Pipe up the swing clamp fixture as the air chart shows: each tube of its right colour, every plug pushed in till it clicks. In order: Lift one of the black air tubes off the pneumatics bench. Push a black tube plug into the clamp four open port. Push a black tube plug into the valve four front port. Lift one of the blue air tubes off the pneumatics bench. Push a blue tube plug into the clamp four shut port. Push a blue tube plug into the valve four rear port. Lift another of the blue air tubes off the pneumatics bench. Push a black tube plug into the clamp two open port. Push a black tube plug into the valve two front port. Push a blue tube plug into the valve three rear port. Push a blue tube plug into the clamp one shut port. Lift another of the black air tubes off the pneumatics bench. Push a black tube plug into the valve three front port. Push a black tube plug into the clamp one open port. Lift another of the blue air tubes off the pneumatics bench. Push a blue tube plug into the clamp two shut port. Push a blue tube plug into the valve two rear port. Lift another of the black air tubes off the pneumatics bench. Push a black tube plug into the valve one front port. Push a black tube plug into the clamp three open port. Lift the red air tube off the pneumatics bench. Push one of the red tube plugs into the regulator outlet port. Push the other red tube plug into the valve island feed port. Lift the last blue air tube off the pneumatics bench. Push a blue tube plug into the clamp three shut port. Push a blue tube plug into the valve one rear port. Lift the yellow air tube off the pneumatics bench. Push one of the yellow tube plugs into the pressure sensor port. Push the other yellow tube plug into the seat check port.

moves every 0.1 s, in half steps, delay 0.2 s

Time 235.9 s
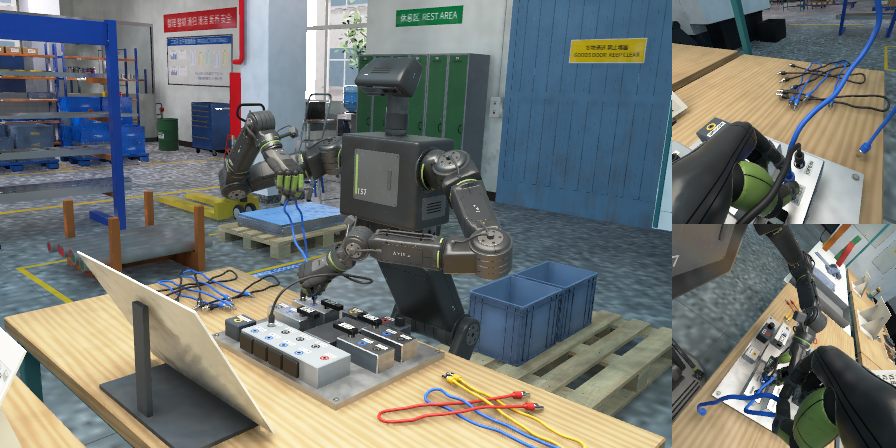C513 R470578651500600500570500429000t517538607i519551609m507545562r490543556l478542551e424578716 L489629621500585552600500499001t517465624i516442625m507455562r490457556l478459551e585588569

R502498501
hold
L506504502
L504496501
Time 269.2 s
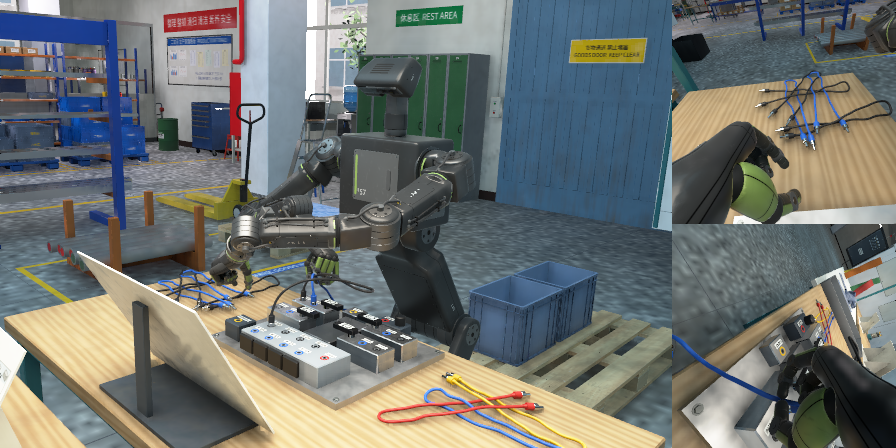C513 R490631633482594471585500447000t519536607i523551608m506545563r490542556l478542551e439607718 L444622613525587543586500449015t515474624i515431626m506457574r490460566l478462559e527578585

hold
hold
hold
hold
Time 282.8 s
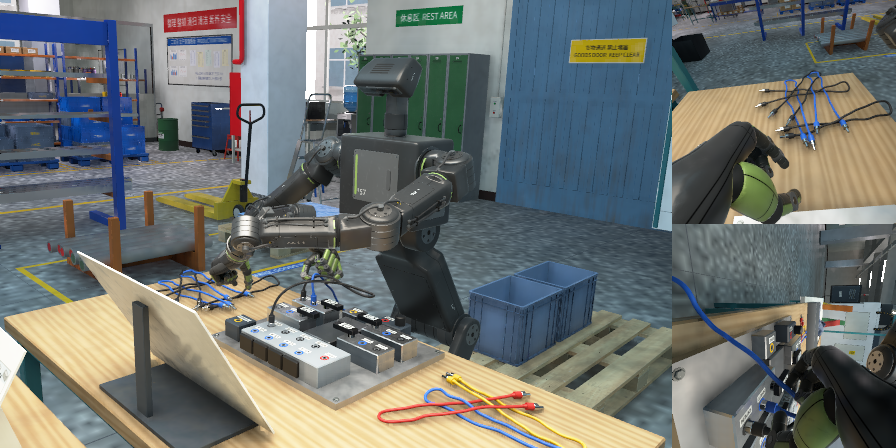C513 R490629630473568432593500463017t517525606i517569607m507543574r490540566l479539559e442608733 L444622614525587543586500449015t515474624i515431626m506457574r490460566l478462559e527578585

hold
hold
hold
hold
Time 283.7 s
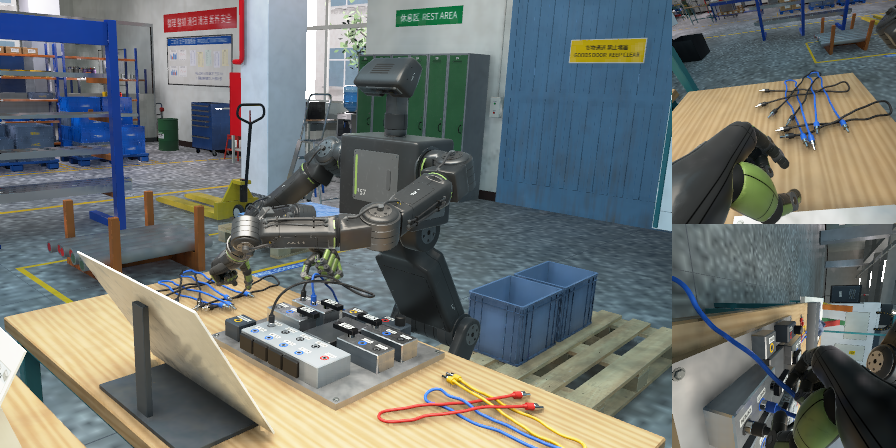C513 R490629630473568432593500463014t517526606i517567607m507543574r490540566l479539559e442608733 L444622614525587543586500449015t515474624i515431626m506457574r490460566l478462559e527578585

Rt500502500i500495500
hold
Rt500502500i501495500
Rt500503500i501495500
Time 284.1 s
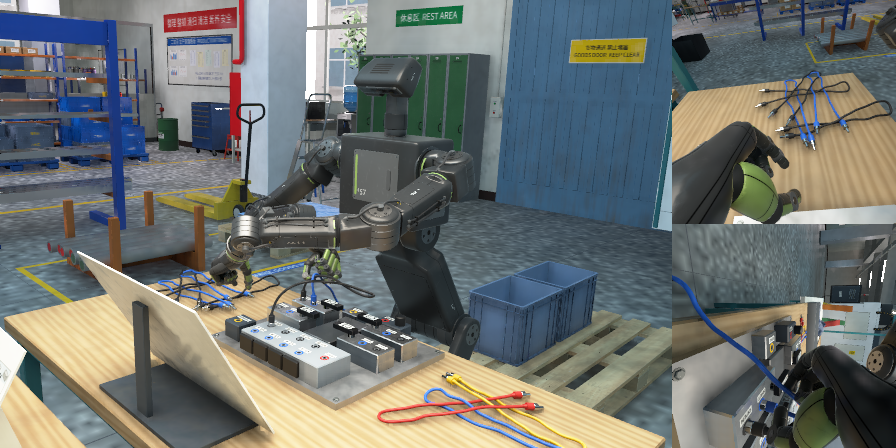C513 R490629630473568432593500463008t518530607i518562608m507543574r490540566l479539559e442608733 L444622614525587543586500449015t515474624i515431626m506457574r490460566l478462559e527578585

Rt500503500i501495500
Rt500504500i500495500
Rt500504500i500495500
Ri500495500
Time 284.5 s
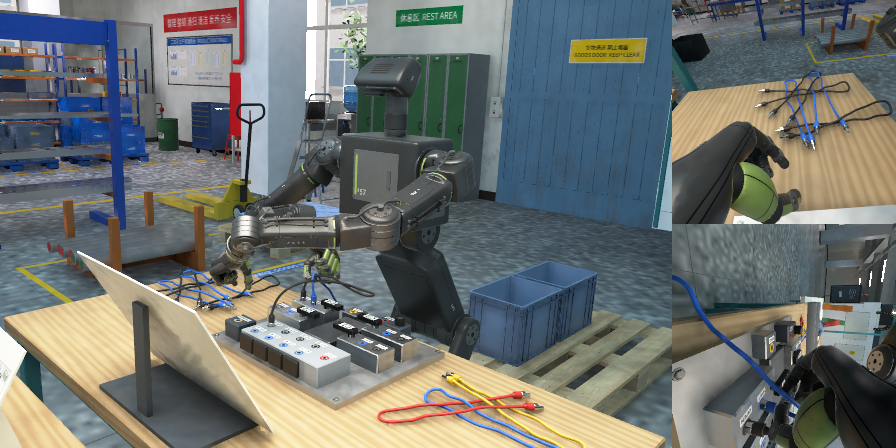C513 R490629630473568432593500463002t518533607i519556608m507543574r490540566l479539559e442608733 L444622613525587543586500449015t515474624i515431626m506457574r490460566l478462559e527578585

Rt500503500i501495499
Rt500504499i501495498
Rt500500499i500498499
Rt500503497i501495497r500500499
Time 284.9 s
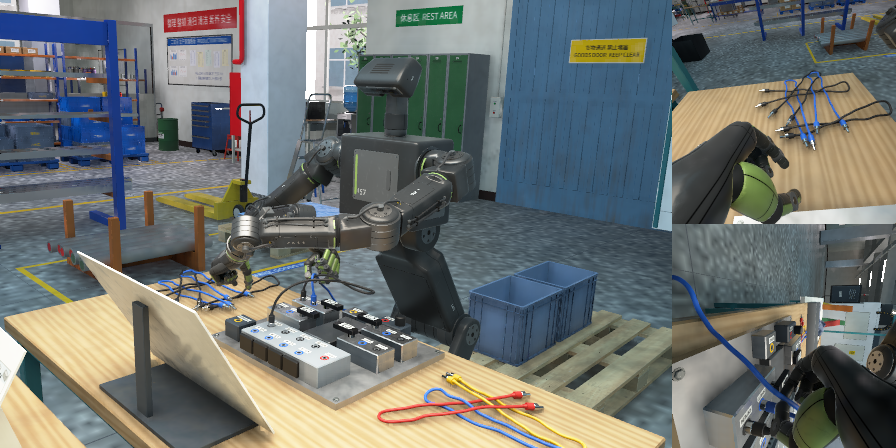C513 R490629630473568432593500463000t518536607i519553609m507543574r490540566l479539559e442608733 L444622614525587543586500449015t515474624i515431626m506457574r490460566l478462559e527578585

Rt500506497i501493496m500500497r500500497l500500497
Rt501508496i502492495
Rm500500497r500500497
Rm500500497r500500497l501501498
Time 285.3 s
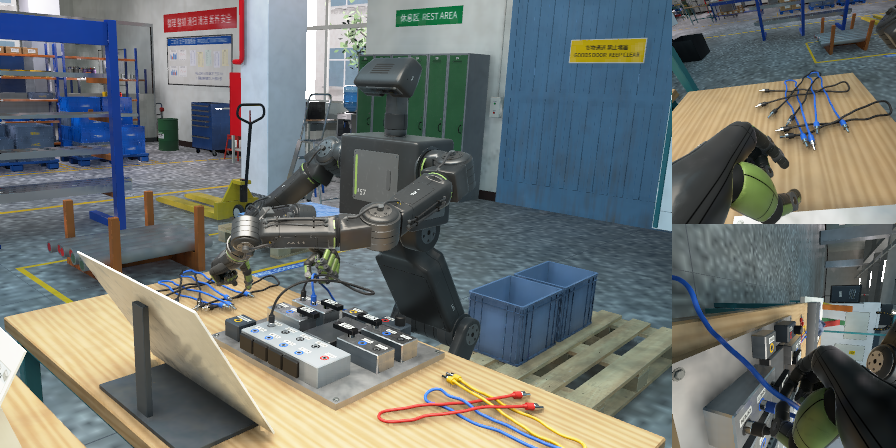C513 R490629630473568432593500463000t518535607i519552608m507543572r490540564l479540558e442608733 L444622613525587543586500449015t515474624i515431626m506457574r490460566l478462559e527578585

Ri498493496m500500497l501501498
Rm500500497r500500497l501501498
Rm500500497l500500498
Rm500500497r500501497l500500498
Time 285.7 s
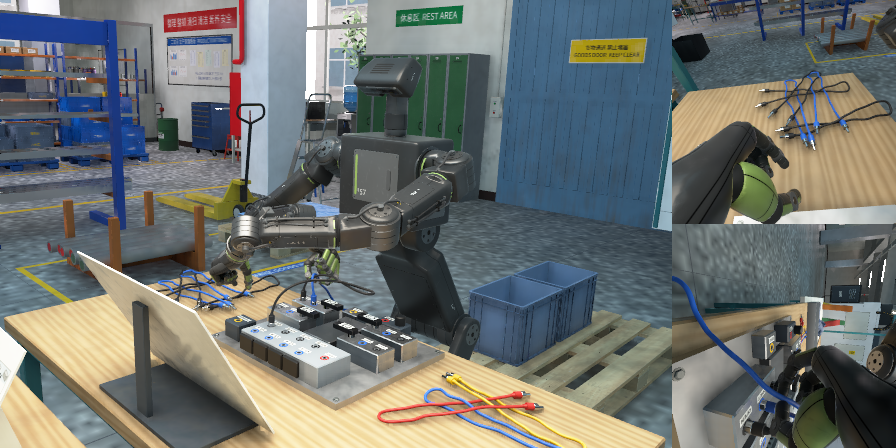C513 R490629630473568432593500463000t518536606i519552608m507543568r490540561l479541555e442608733 L444622614525587543586500449015t515474624i515431626m506457574r490460566l478462559e527578585

Rm500500497l500500498
Rm500501498r500501498l500501498
Rm500501498r500501498
Rl500501499
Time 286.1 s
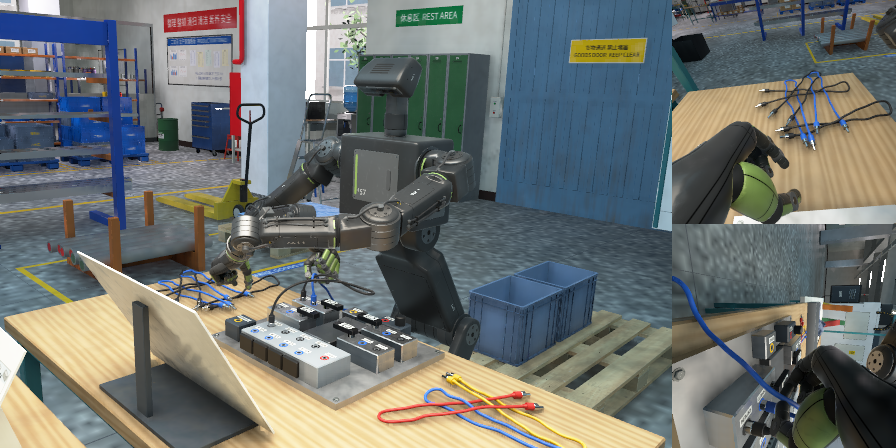C513 R490629630473568432593500463000t518536606i519552608m507543564r490541558l478541552e442608733 L444622614525587543586500449015t515474624i515431626m506457574r490460566l478462559e527578585

Rm500501499r500501499
Rr500502499
hold
R503494503503498499500
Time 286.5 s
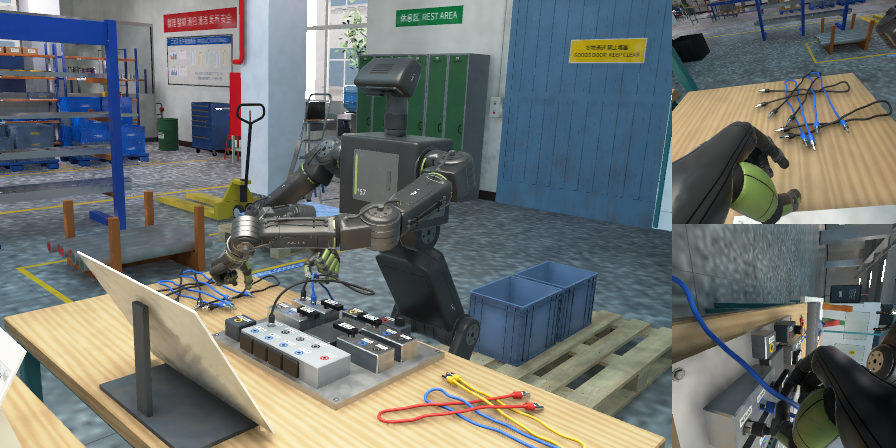C513 R490629630473568432593500463000t518536606i519552608m507545563r490542556l478542551e442608733 L444622614525587543586500449015t515474624i515431626m506457574r490460566l478462559e527578585

R507490505505498498500
R507490505507498498500
R508488507507498498500
R508488507507498498500
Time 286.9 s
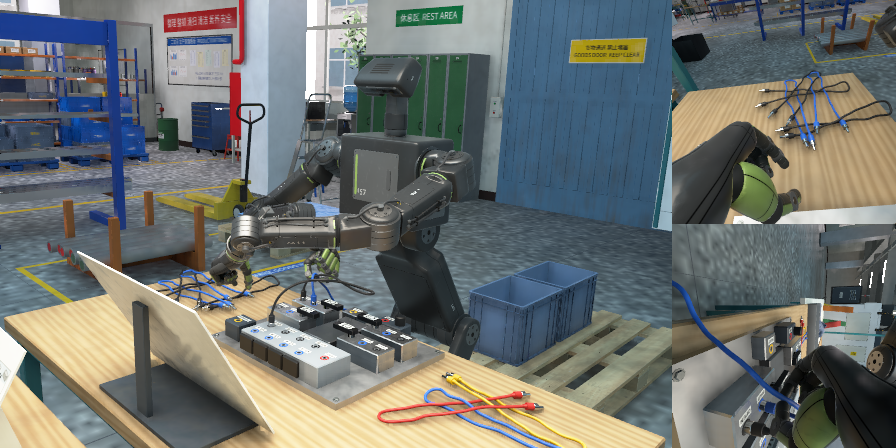C513 R490628631475570433593499464000t518536606i519552608m507545563r490543556l478542551e441607731 L444622614525587543586500449015t515474624i515431626m506457574r490460566l478462559e527578585

R506488507505498498500
R506490507505498498500
R506490507507500498500
R508488507507500498500
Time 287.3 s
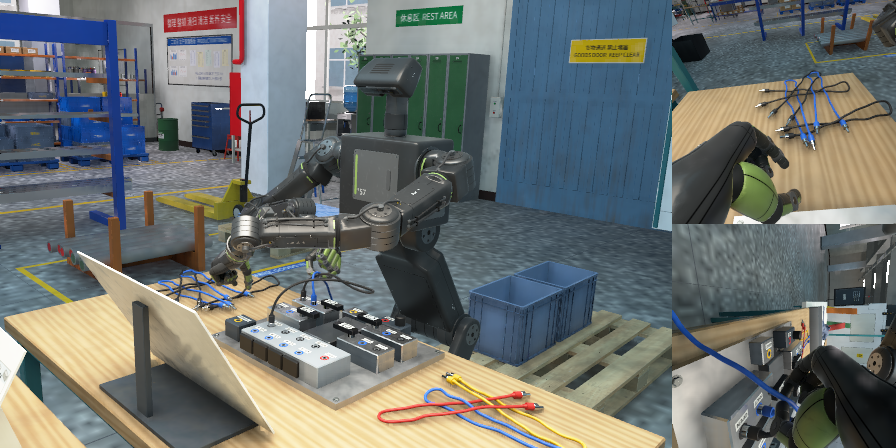C513 R491626632477574436594500466000t518536606i519552608m507545563r490543556l478542551e439606730 L444622613525587543586500449015t515474624i515431626m506457574r490460566l478462559e527578585

R506488507507498498500
R506488507507498498500
R506488507507498498500
R508488507505498498500
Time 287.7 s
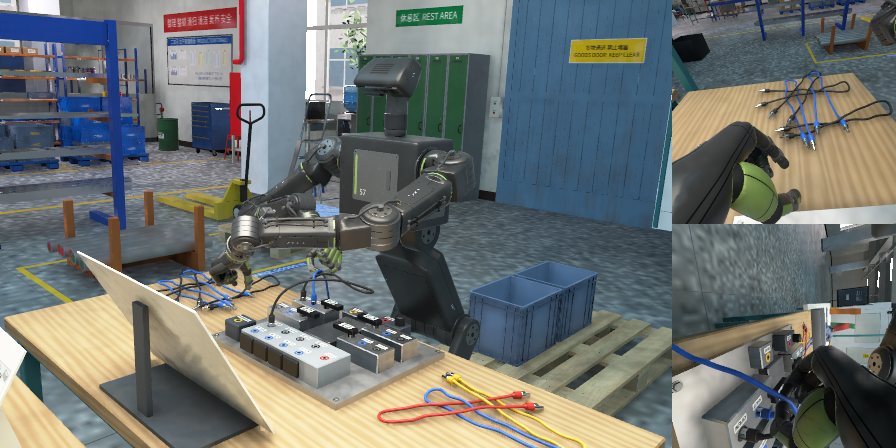C513 R492624633479577440594500466000t518535607i519552608m507545563r490543556l478542551e438605727 L444622613525587543586500449015t515474624i515431626m506457574r490460566l478462559e527578585

R507488509505498498500
R507488509507498498500
R508488507507498498500
R507488509507498498500
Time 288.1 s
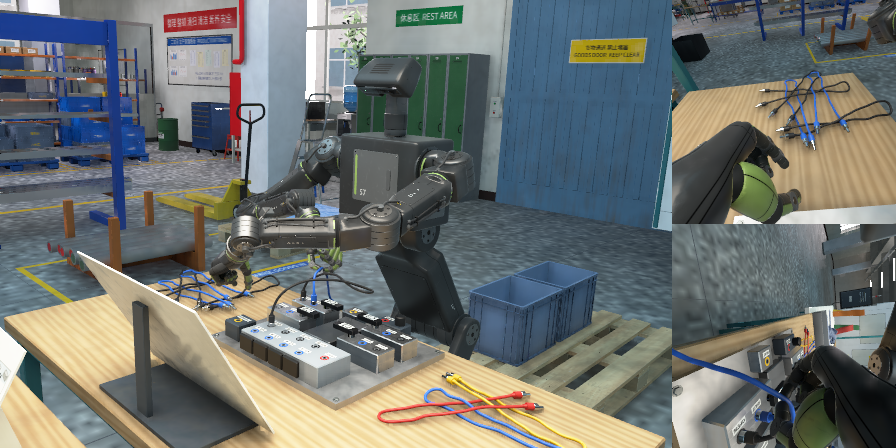C513 R493622635481580444595500467000t518535607i519552608m507545563r490543556l478542551e436603725 L444622613525587543586500449015t515474624i515431626m506457574r490460566l478462559e527578585

R502500501500500500500
hold
R503500503500500500500
hold
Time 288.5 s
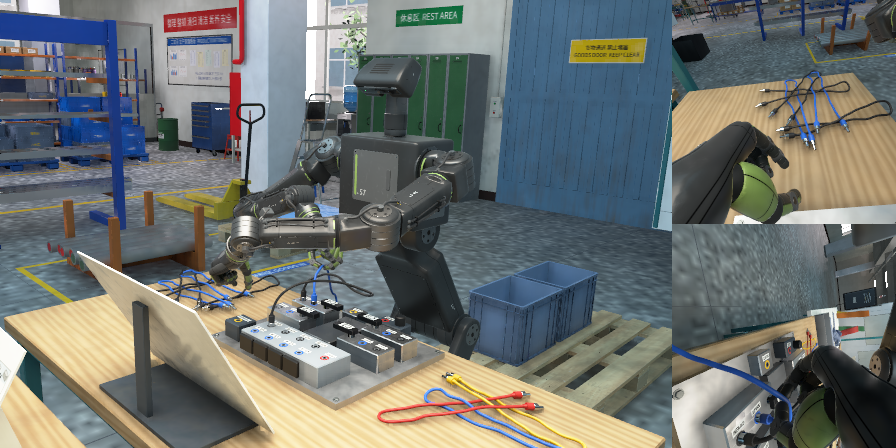C513 R493622635481582446595500468000t518535607i519552608m507545563r490543556l478542551e436603724 L444622613525587543586500449015t515474624i515431626m506457574r490460566l478462559e527578585

R504496501
hold
hold
hold
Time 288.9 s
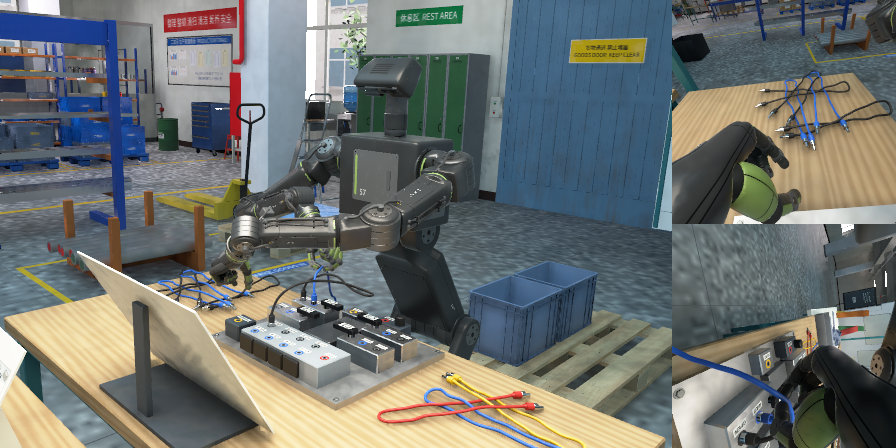C513 R493622635482582446595500468000t518535607i519552608m507545563r490543556l478542551e436603724 L444622613525587543586500449015t515474624i515431626m506457574r490460566l478462559e527578585

hold
hold
hold
hold
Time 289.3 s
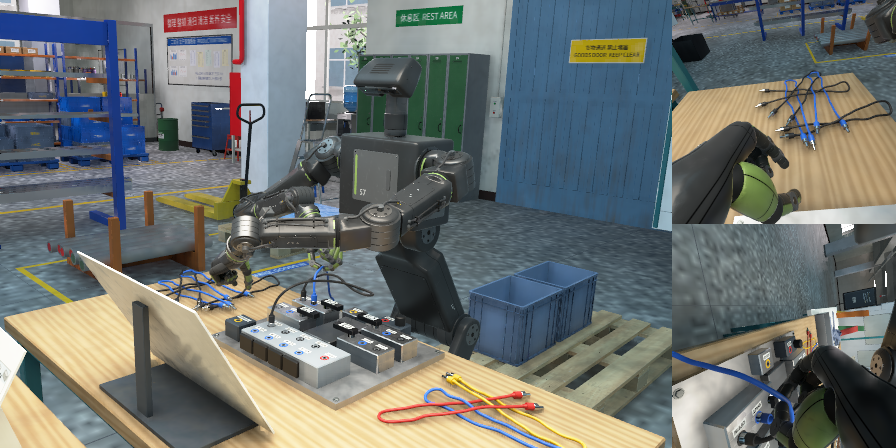C513 R493622635482582446595500468000t518535607i519552608m507545563r490543556l478542551e436603724 L444622613525587543586500449015t515474624i515431626m506457574r490460566l478462559e527578585

hold
hold
hold
hold
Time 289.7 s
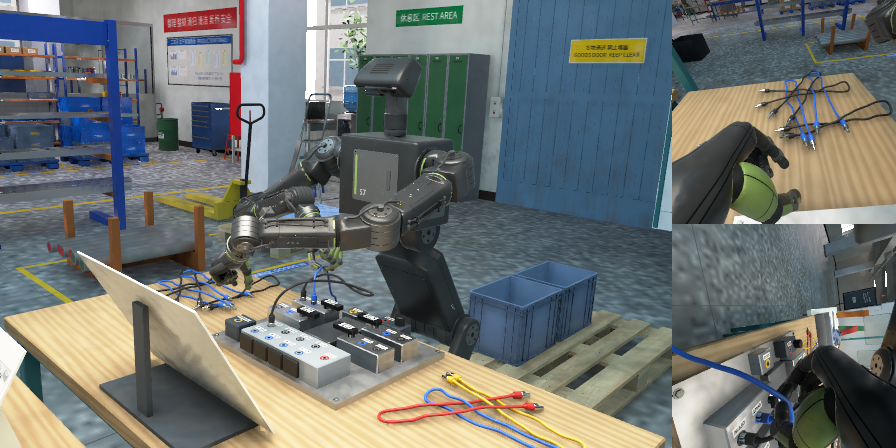C513 R493622635482582446595500468000t518535607i519552608m507545563r490543556l478542551e436603724 L444622613525587543586500449015t515474624i515431626m506457574r490460566l478462559e527578585

hold
hold
hold
hold
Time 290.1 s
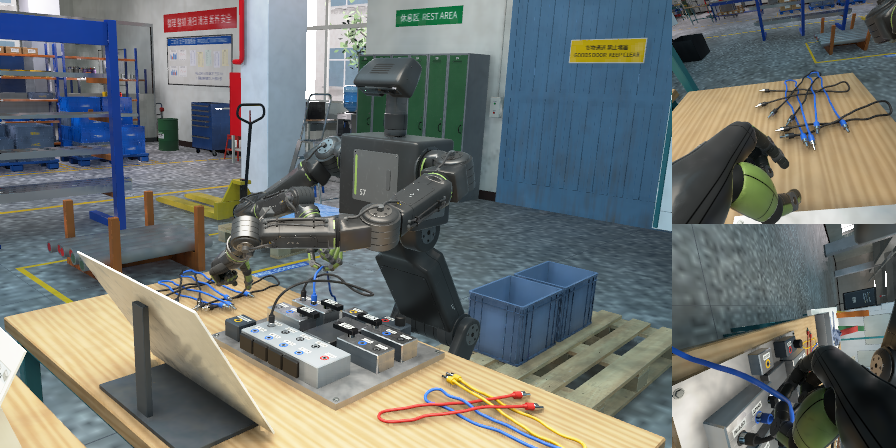C513 R493622635482582446595500468000t518535607i519552608m507545563r490543556l478542551e436603724 L444622613525587543586500449015t515474624i515431626m506457574r490460566l478462559e527578585

hold
hold
hold
hold
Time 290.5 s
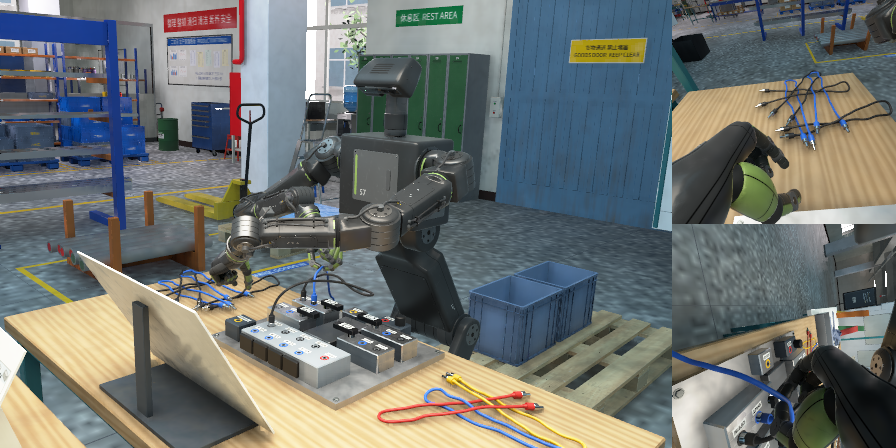C513 R493622635482582446595500468000t518535607i519552608m507545563r490543556l478542551e436603724 L444622613525587543586500449015t515474624i515431626m506457574r490460566l478462559e527578585

hold
hold
hold
hold
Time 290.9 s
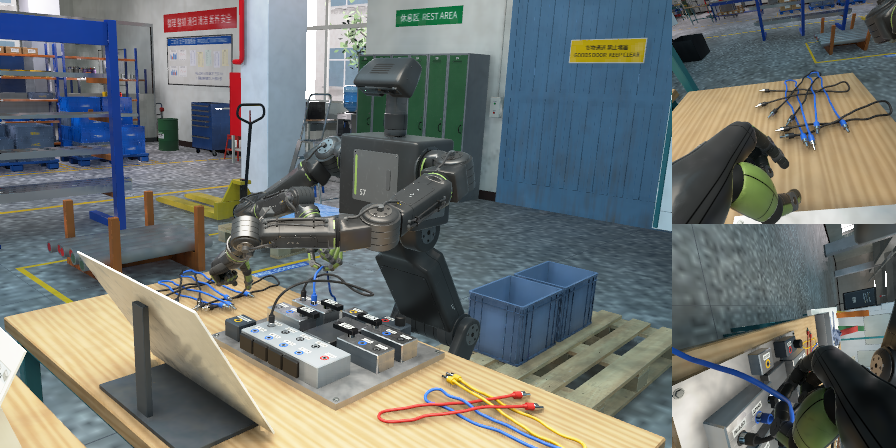C513 R493622635482582446595500468000t518535607i519552608m507545563r490543556l478542551e436603724 L444622613525587543586500449015t515474624i515431626m506457574r490460566l478462559e527578585

hold
hold
hold
hold
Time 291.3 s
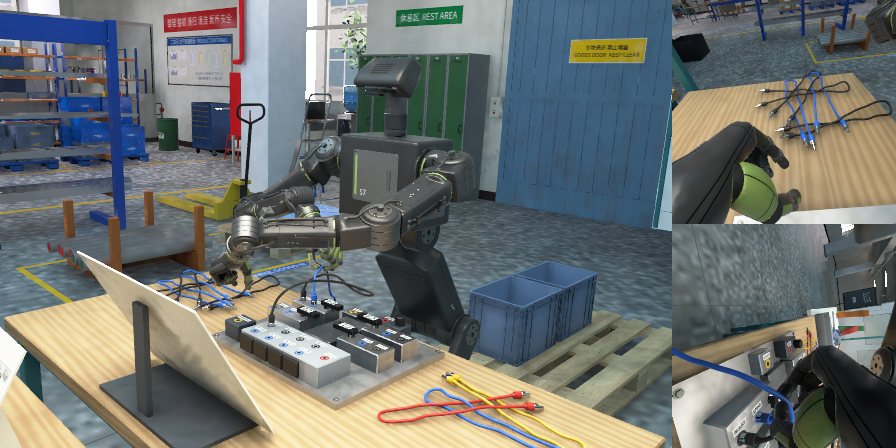C513 R493622635482582446595500468000t518535607i519552608m507545563r490543556l478542551e436603724 L444622613525587543586500449015t515474624i515431626m506457574r490460566l478462559e527578585

hold
hold
hold
hold
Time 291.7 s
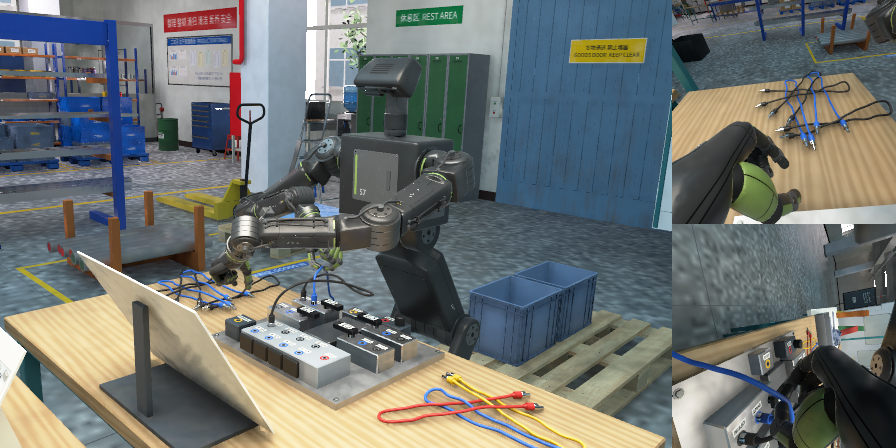C513 R493622635482582446595500468000t518535607i519552608m507545563r490543556l478542551e436603724 L444622613525587543586500449015t515474624i515431626m506457574r490460566l478462559e527578585

hold
hold
hold
hold
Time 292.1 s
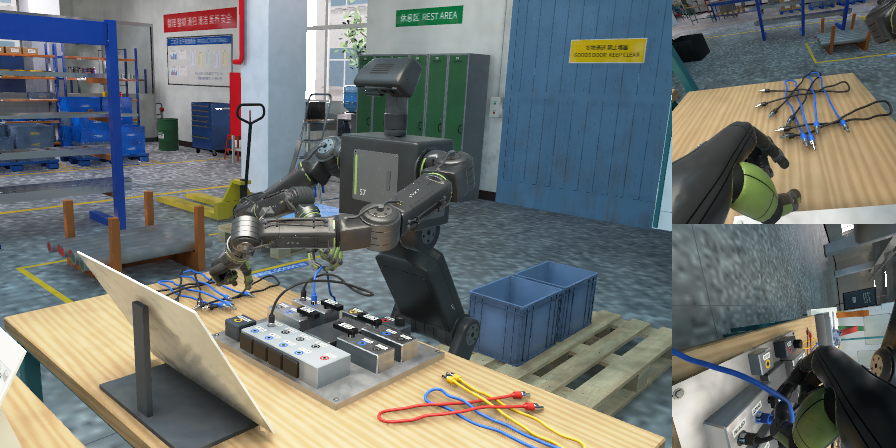C513 R493622635482582446595500468000t518535607i519552608m507545563r490543556l478542551e436603724 L444622613525587543586500449015t515474624i515431626m506457574r490460566l478462559e527578585

hold
hold
hold
hold
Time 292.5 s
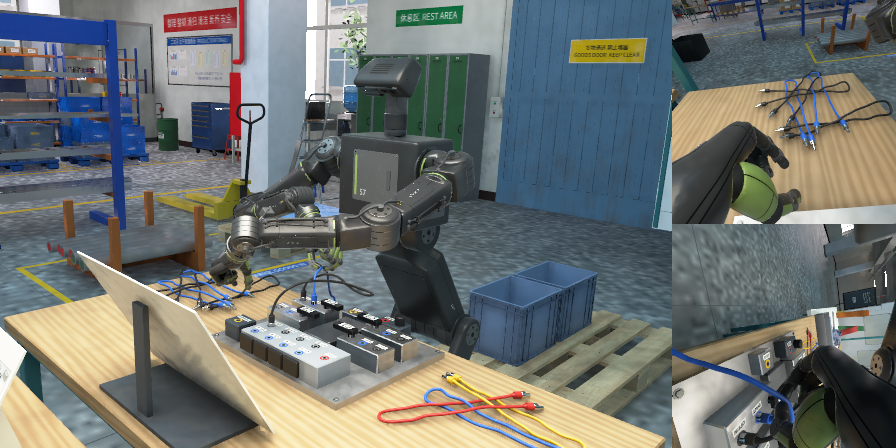C513 R493622635482582446595500468000t518535607i519552608m507545563r490543556l478542551e436603724 L444622613525587543586500449015t515474624i515431626m506457574r490460566l478462559e527578585

hold
hold
hold
hold
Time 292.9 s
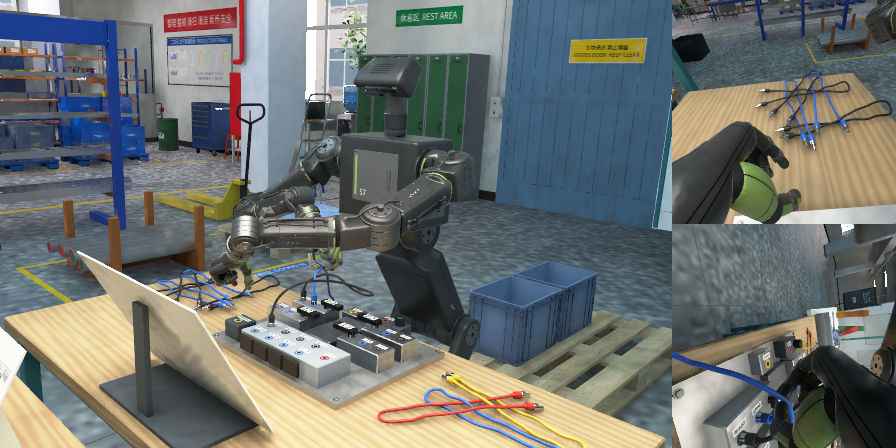C513 R493622635482582446595500468000t518535607i519552608m507545563r490543556l478542551e436603724 L444622613525587543586500449015t515474624i515431626m506457574r490460566l478462559e527578585

hold
hold
hold
hold
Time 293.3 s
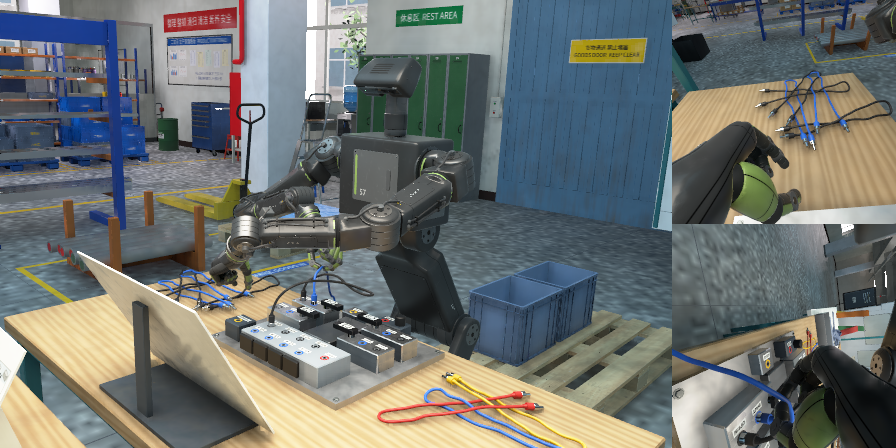C513 R493622635482582446595500468000t518535607i519552608m507545563r490543556l478542551e436603724 L444622613525587543586500449015t515474624i515431626m506457574r490460566l478462559e527578585

R504514491488500504500
R502532479476502508500
R500536478471502508500
R497532480473502509500
